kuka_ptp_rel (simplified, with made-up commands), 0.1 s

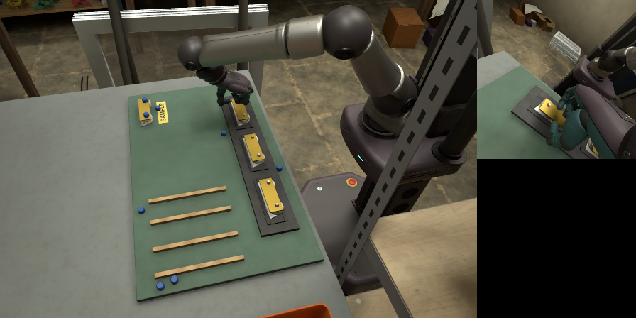R joints -17 44 -45 76 8 101 146, 478 -133 58, 1 -6 -100, -99 -12 0, 14, tips 17 26 106, 17 67 108, 6 43 74, -10 40 66, -21 39 59. Torso joints 507. Base. Camera 655 669 737, -15 -65 -75, -97 23 1

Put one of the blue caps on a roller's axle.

PTP_REL {A1 0.38, A2 0.42, A3 0.70, A4 -1.16, A5 -1.48, A6 -1.11, A7 -3.31}
GRIP(14.7)
SET_thumb({thumb_x 0.8, thumb_y 3.9, thumb_z -1.0})
SET_index({index_x 1.1, index_y -2.6, index_z -1.0})
SET_middle({middle_x 0.0, middle_y 0.0, middle_z -1.1})
SET_little({little_x -0.3, little_y 0.1, little_z -1.0})
